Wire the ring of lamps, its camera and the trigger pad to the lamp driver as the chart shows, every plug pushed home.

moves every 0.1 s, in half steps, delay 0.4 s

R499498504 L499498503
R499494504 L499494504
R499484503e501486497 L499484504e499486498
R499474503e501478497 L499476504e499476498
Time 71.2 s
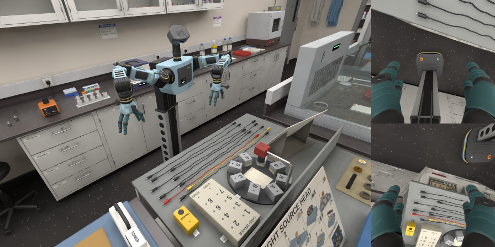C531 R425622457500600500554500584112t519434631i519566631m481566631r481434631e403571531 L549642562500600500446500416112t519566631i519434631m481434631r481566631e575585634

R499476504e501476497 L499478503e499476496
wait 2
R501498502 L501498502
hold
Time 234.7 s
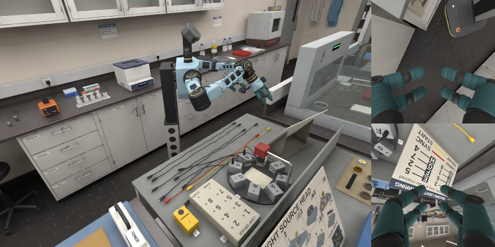C531 R608610493562576482527500596024t518480631i519520631m481520631r481480631e513594463 L602656627500600500405500532022t519519609i519481609m481481609r481519610e558616688

R497490623500456500500
R495492622501456502500
R495492622501456502500
R495498618503458501500e560478526
R496510613503460501500e555480526
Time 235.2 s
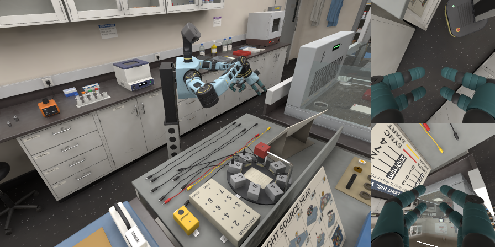C531 R608609521564577503495501600024t518480631i519520631m481520631r481480631e522590465 L602656627500600500405500532022t519519609i519481609m481481609r481519610e557616688

R495528605502464499500
R494546595500466500500
R495568584501470502500
R497582577503472501500
R495592573503472501500
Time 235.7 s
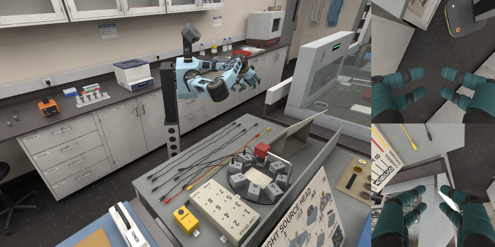C531 R607609547559577522464501593024t518480631i519520631m481520631r481480631e536586470 L602656628500600500405500532022t519519609i519481609m481481609r481519610e557616688

R495588567502474499500
R495562548
R496530525
hold
R496502501500498500500
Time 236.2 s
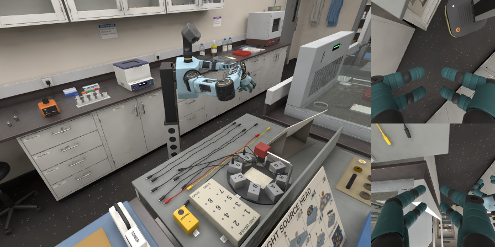C531 R606626565552578535444500583024t518480631i519520631m481520631r481480631e546588476 L602656628500600500405500532022t519519609i519481609m481481609r481519610e557616688

hold
R498500501
hold
hold
L497498503
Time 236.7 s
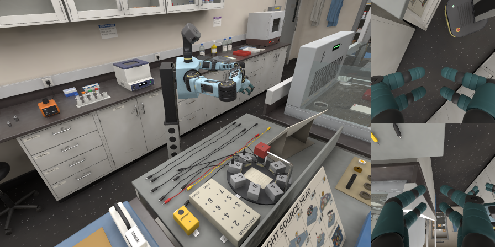C531 R606632570550578538440500580024t518480631i519520631m481520631r481480631e549591478 L602656628500600500405500532022t519519609i519481609m481481609r481519610e557616688

L497498505
hold
hold
hold
R498532524500492500500e517504513
R496560546500484500500
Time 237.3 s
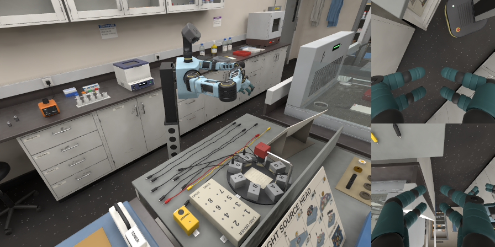C531 R606632570550578538440500580024t518480631i519520631m481520631r481480631e550591478 L602656628500600500405500532022t519519609i519481609m481481609r481519610e557616689

R497556541500486500500
R497528522
hold
hold
hold
hold
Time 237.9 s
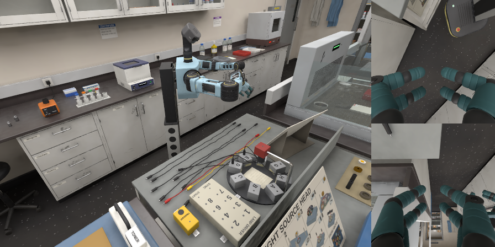C531 R606639576547578541434500576024t518480631i519520631m481520631r481480631e553593481 L602656628500600500405500532022t519519609i519481609m481481609r481519610e557616689

hold
R498500501
R498500501
hold
hold
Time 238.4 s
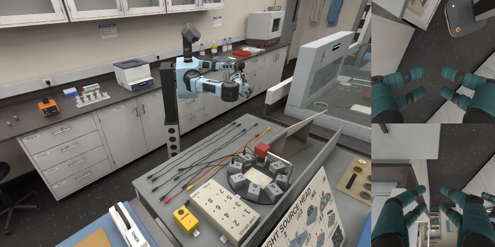C531 R606640576547578542434500575024t518480631i519520631m481520631r481480631e554593482 L602656628500600500405500532022t519519609i519481609m481481609r481519610e557616689

B500500497
B500499487
B501499472
B502498459
B502498447
B502497438
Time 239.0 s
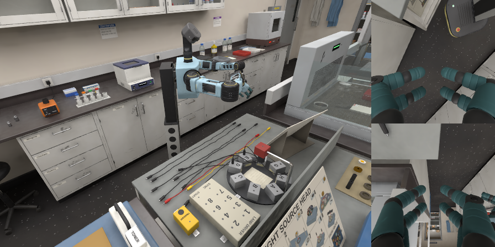C531 R606640576548578541434500576024t518480631i519520631m481520631r481480631e553593481 L602656627500600500406500533022t519519609i519481609m481481609r481519610e557616689

B503497432
B503497429
B502497428
B502497431
B502497438
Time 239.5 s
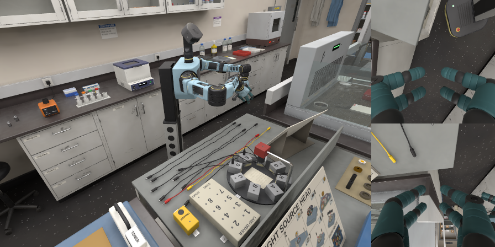C531 R602640552555578531450500587024t518480631i519520631m481520631r481480631e535593471 L608656604500600500414500550022t519519609i519481609m481481609r481519610e574616674

B502498446
B502498457
B501499471
B500499485
hold
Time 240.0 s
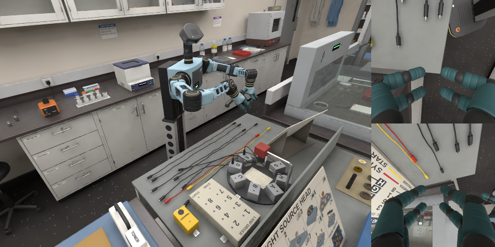C531 R589640522561578517474500596024t518480631i519520631m481520631r481480631e503593461 L609656571500600500429500571022t519519609i519481609m481481609r481519610e594616647

hold
hold
hold
hold
hold
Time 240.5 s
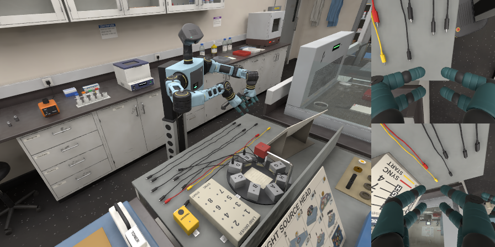C531 R584640515562578512481500598024t518480631i519520631m481520631r481480631e491593460 L607656561500600500435500576022t519519609i519481609m481481609r481519610e599616636

R492498503 L502504499
R469500502 L524526490
R448502501 L549552475
R453502499 L565570467
R475500500 L570574464499502498500
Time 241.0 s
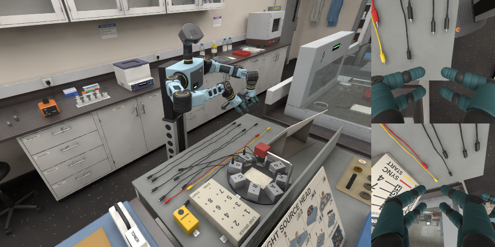C531 R584640515562578512481500598024t518480631i519520631m481520631r481480631e491593460 L607656561500600500435500576022t519519609i519481609m481481609r481519610e599616636

R492500501 L573576465
L569572466
L545550478
L520522491
hold
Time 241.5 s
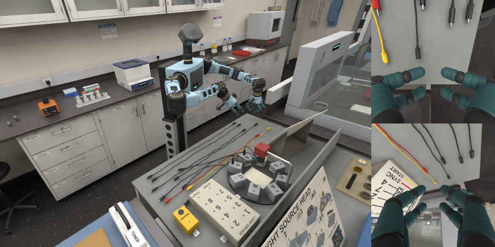C531 R577641514562578512481500598024t518480631i519520631m481520631r481480631e485594458 L621671554499600501435499576022t519519609i519481609m481481609r481519610e598619627

hold
hold
L492520494
L487540486
L484548484500502500500
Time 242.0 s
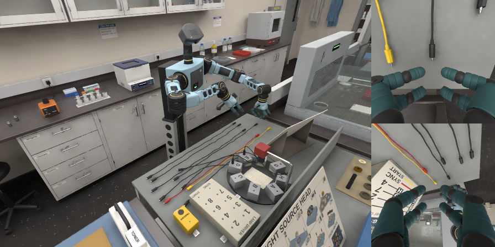C531 R577641514562578512481500598024t518480631i519520631m481520631r481480631e485594458 L627677552500600500435500576022t519519609i519481609m481481609r481519610e598620622

L487542487
L489536493
L493530498
L498524501
L499522503
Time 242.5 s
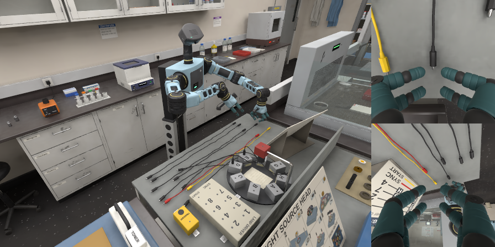C531 R577641514562578512481500598024t518480631i519520631m481520631r481480631e485594458 L625685549500600500436500577022t519519609i519481609m481481609r481519610e596623620

L499518503
L498514501
hold
hold
hold
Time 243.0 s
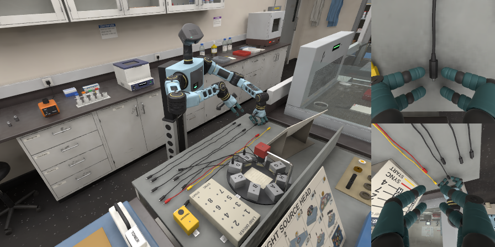C531 R577641514562578512481500598024t518480631i519520631m481520631r481480631e485594458 L625691548500600500436500577022t519519609i519481609m481481609r481519610e595625619

Lt500495500i500505500m500505500r500495500
hold
Lt500495500
L499504503t500496501i500504501m500504501r500496501
Lt500498501i500504501m500504501r500496501
Lt500501501i500499501m500504501r500496501
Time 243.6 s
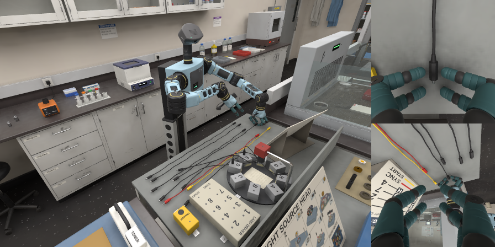C531 R577641515562578512481500598024t518480631i519520631m481520631r481480631e485594458 L625691548500600500436500577019t519518609i519482609m481482609r481518609e595626618

Lt500502500m500505500r500495500
Lm500505500r500495500
Lm500505500r500495500
Li500500501m500502501r500498501
Lt500497499i500504498m500503498r500497498
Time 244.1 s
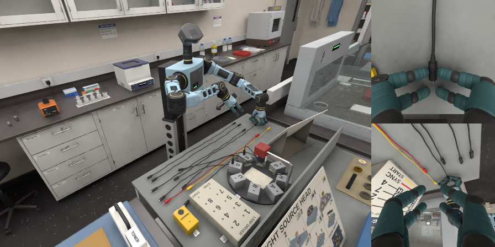C531 R577641514562578512481500598024t518480631i519520631m481520631r481480631e485594458 L625691548500600500436500577010t519513609i519486609m481489609r481511609e595626618

Lt500494497i500509495m500507494r500493494
Lt500492495i500512492m500510491r500490491
hold
Lt500493496i500511493m500510493
Lr500491493
Lm500509493
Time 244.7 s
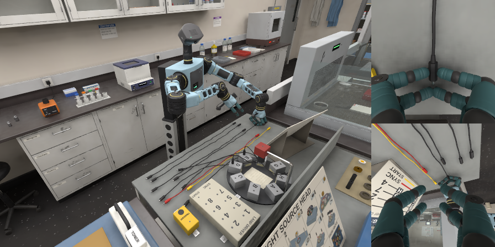C531 R577641514562578512481500598024t518480631i519520631m481520631r481480631e485594458 L625692548500600500436500577008t519512608i519488608m481494608r481506608e595626618

hold
R496500501 L499500503
R484500491 L499492503
R472500480 L499482503
R475498481 L496472501496498501500
L494466500492496503500e509486514
L491466499487492504500
L490466497479490507500
L489466493472486512500
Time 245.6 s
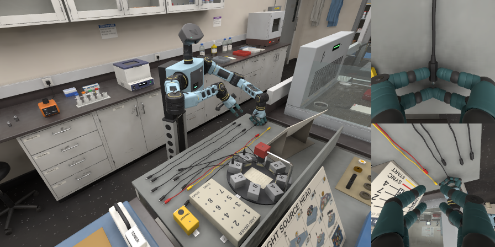C531 R575641513562578512481500598024t518480631i519520631m481520631r481480631e481594458 L625691548500600500436500577007t519512608i519488608m481495607r481505607e595626618

L484466491468482513500
L482468489465482514500
L479468488465482514500
L480470486463482515500
L480474484463480515500
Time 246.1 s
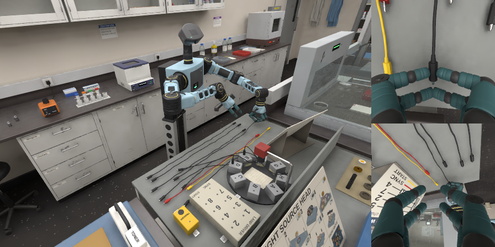C531 R573641511562578512481500598024t518480631i519520631m481520631r481480631e479594458 L623683547497599488431507572007t519512608i519488608m481495607r481505607e596624625

L477476482463480515500
L477476482465480514500
L475474483465482514500
L477474482462482513500
L477474481462480513500
